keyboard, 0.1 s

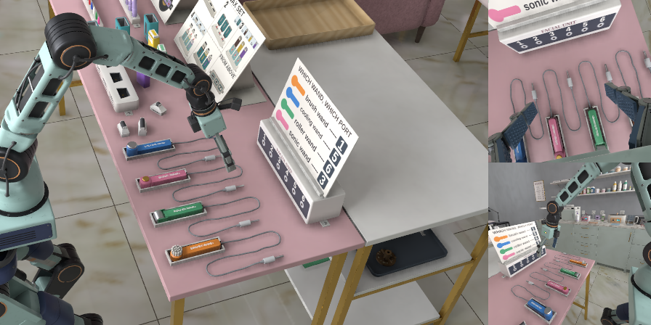R 79 1293 1380, 31 94 13, 40 0 -92, 131. Base. Camera 1465, 8 69 72, 99 -11 0

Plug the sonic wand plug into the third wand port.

> d3 f19 w2 x40
